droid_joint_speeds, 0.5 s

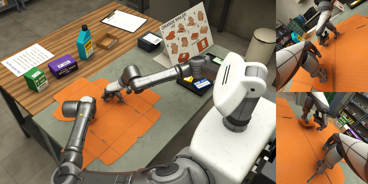R joints 51 40 -64 95 46 -51 33, 697 -98 6, -2 4 -100, 82 57 1, 27, tips 15 20 122, 16 81 123, 6 47 80, -11 44 71. L joints 53 34 -57 86 70 -45 -10, 717 34 26, 7 -14 -99, -47 87 -15, 28, tips 15 -20 122, 16 -81 123, 7 -47 80, -11 -44 71. Torso joints 712. Base. Camera -33 510 1087, 46 -51 -73, -75 -66 -1

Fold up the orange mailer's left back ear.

[0.00, 0.00, 0.00, -0.01, 0.01, 0.00, -0.01, 0.74, 0.000, 0.000, 0.000, 0.000, 0.000, 0.000, 0.000, 0.000, 0.000, 0.000, 0.000, 0.000, -0.01, -0.05, -0.03, -0.07, -0.02, 0.02, -0.03, 0.74, 0.000, -0.002, 0.000, 0.000, 0.000, 0.000, 0.000, 0.000, 0.000, 0.000, 0.000, 0.000, -0.001, 0.000, 0.000, 0.000]
